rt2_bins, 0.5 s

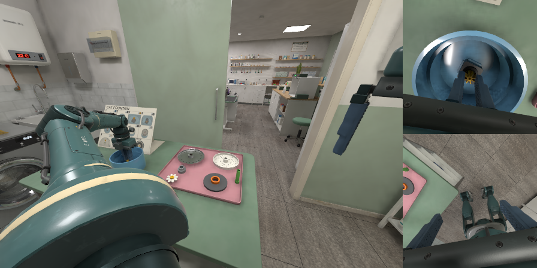R 351 31 377, 0 0 -100, 0 -100 0, 110. L 119 787 58, 0 0 -100, 59 -81 0, 20. Base. Head 54 24. Camera 83 72 474, 53 74 -41, 81 -59 0

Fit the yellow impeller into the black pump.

0 128 128 128 128 128 128 0 128 128 113 128 128 128 231 128 128 128 128 128
